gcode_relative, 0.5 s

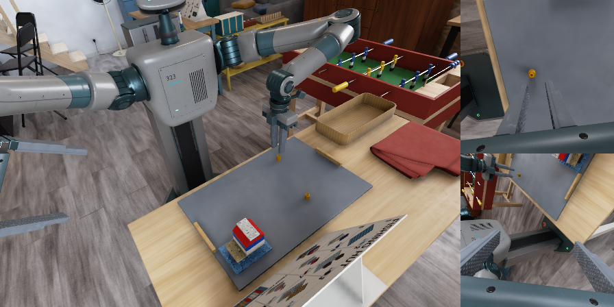R 509 -443 387, -33 66 -67, 23 -63 -74, 128. L 433 179 91, 0 -1 -100, 100 -1 0, 30. Camera 989 -353 732, -66 38 -65, 57 82 -10

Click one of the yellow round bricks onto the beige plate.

T1 G91 G1 X0.1 Y0.2 Z0.0
T2 G91 G1 X-3.5 Y3.9 Z-16.9
